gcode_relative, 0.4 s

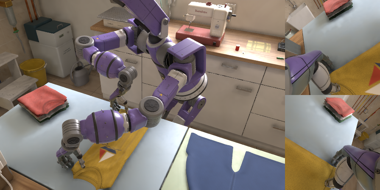R 328 35 27, -16 26 -95, 49 -82 -31, 49, tips 15 13 124, 21 79 125, 4 76 125, -13 78 122. L 645 226 27, -16 27 -95, -49 81 31, 51, tips 15 -13 124, 21 -79 125, 4 -79 125, -13 -77 122. Base. Camera 751 883 850, -43 -66 -61, -84 55 0

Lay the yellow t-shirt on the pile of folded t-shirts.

T1 G91 G1 X1.3 Y-1.7 Z4.3 A-6.1 B-3.8 C0.2 S50.5
T1 M100 (thumb) -0.1 0.9 -0.4
T1 M100 (middle) 0.1 -1.1 -0.1
T2 G91 G1 X0.0 Y-2.2 Z4.1 A-5.9 B-3.3 C0.1 S50.8
T2 M100 (thumb) -0.3 -1.8 0.4
T2 M100 (index) 0.2 1.1 0.2
T2 M100 (ring) 0.3 -1.4 0.0
